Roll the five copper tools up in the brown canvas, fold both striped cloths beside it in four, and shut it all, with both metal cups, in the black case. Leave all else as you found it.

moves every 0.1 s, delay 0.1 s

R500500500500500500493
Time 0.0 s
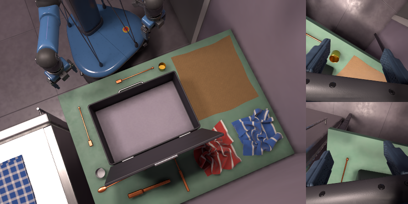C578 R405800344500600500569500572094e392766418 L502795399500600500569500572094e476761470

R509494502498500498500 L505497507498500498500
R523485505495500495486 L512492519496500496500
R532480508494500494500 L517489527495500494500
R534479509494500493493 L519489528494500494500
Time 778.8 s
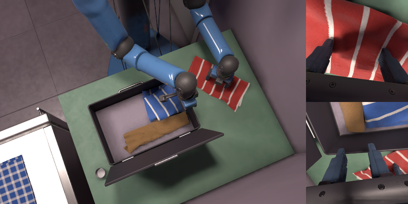C578 R535791310510599487462516591041e471763364 L579833350500600500589500454086e546769423

L497503508500512500500
L497503508500512500500
L497502508500511499500
L497502508500512499500
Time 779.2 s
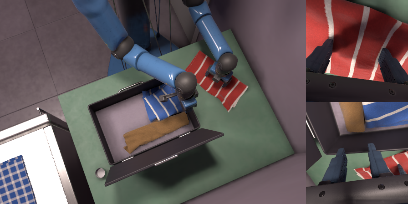C578 R535791310510599487462516591041e471763364 L578833353500600500579500439086e544769426

L497503508501512500500
L498503508501511500500
L498502508500512499500
L497502508500512499500
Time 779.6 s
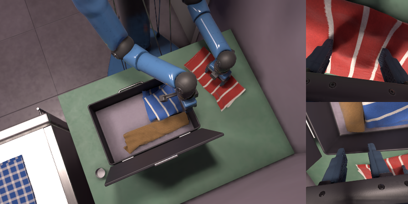C578 R535791310510599487462516591041e471763364 L577833355500600500568500426086e543769428

L497503508500512500500
L497503508500512500500
L497502508500511500500
L497502508500511500500
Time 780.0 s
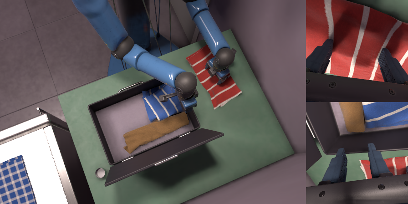C578 R535791310510599487462516591041e471763364 L575833358501600500554500416086e542769431

L498503507500511499500
L498503506500510499500
L498503506500509500500
L498503506500509500500
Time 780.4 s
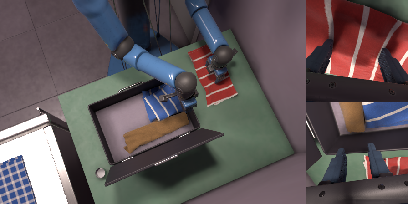C578 R535791310510599487462516591041e471763364 L574833360501600500540500408086e541769433

L498502506500510500500
L498502505500509500500
L499503504500505500500
hold
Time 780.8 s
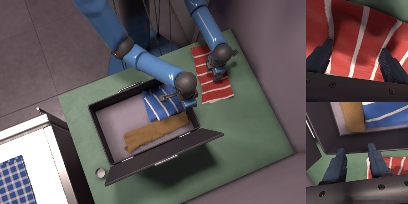C578 R535791310510599487462516591041e471763364 L574833362501600500528500404086e540768435

L500502502500501500500
hold
hold
L500503501500496500500
L500503501500492500500
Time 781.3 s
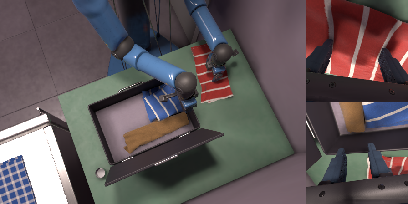C578 R535791310510599487462516591041e471763364 L574833362501600500528500404086e540768435

L499502501500491500500
L500501501500491500497
L500494500500494500500
L500486500
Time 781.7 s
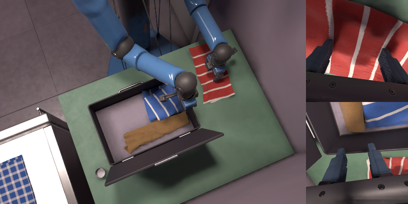C578 R535791310510599487462516591041e471763364 L574833363501600500540500408085e540768435

L501482499
L501482499
L500489499
L500497500
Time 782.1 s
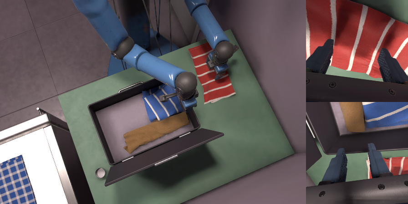C578 R535791310510599487462516591041e471763364 L574825362501600500541500409083e540768435

L500500500500501500500
hold
hold
R513500507502500500503 L507496494500500501494
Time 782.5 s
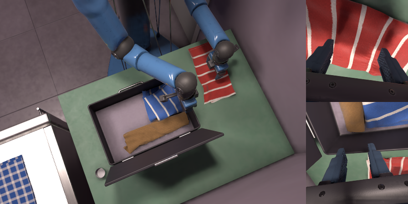C578 R535791310510599487462516591041e471763364 L574825362501600500540500408083e540768435

R526501513503500500505 L515492488500500502488
R531502514503500500500 L518490485500501502500
R531503515504500500507 L517490485500501502482
R531502515504500499500 L517491485500501502500
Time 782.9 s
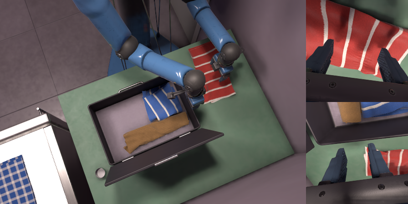C578 R546792315510599491462512592048e479759362 L580822357498600500539501408069e544769426

R529502514503500499500 L517491485500500502496
R523507512503500500500 L516495483499500502500
R519513510503500500503 L516501480499500503495
R517516508503500500500 L517503479500500503500
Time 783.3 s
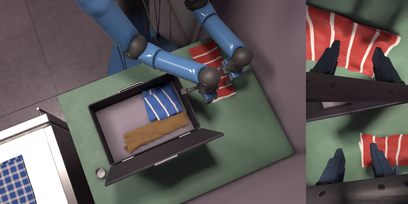C578 R558795321510599496462507592051e486756361 L587819350494600499539502408056e550769416

R516517508503500500500 L518503479500500502496
R516517508503500500500 L517504479500500502500
R516517508503500500500 L516503481
R513520507503500500500 L510501488499500501500
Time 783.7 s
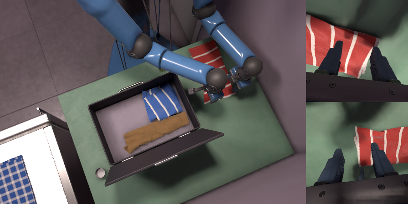C578 R565802325509600501462502592051e490753361 L595821340490600500539504408052e557766406

R510523505502500500503
R509525504502500500500
R509525504502500500504
R509526504502500501500
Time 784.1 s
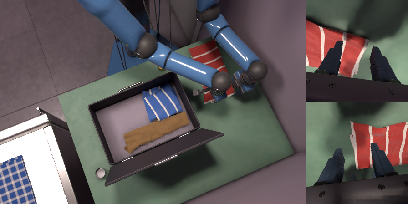C578 R570813327509600505462499592051e495750360 L597821338490599499539503408052e558766405

R508523503
R505514502501500500500
hold
hold
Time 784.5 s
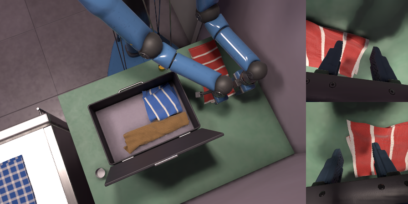C578 R573821328507599507462496592055e498747358 L597821338490599499539503408052e558766405

hold
hold
hold
R499508500 L499508498
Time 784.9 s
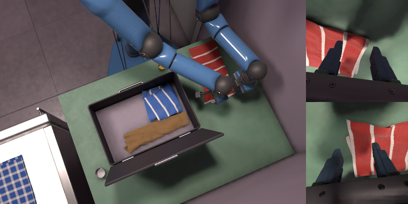C578 R573821328508599507462496592055e498747358 L597821338490599499539503408052e558766405

R497516500 L498516497500500500497
R496518500 L498519496
R497517500 L498518496
R498515500 L498515498
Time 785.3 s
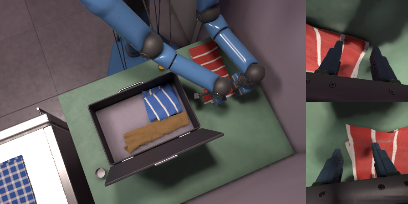C578 R572828328508599507462496592055e499746358 L596828337489599499539503408049e558766404

R499512500 L499512500
R500509500 L500509500
R500506500500500500494 L500506500500500500497
R499503501 L500503501
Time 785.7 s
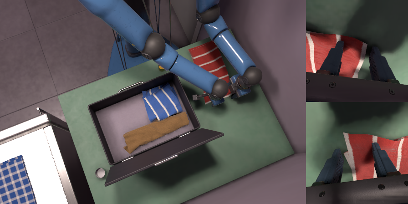C578 R572833328508599507462496592054e501743356 L596833336490599499539503408046e558766403

R499503502500500500490 L499503502500500500496
R498503503 L499503503
R498503503500500500495 L499503503500500500495
R498503504 L499503504
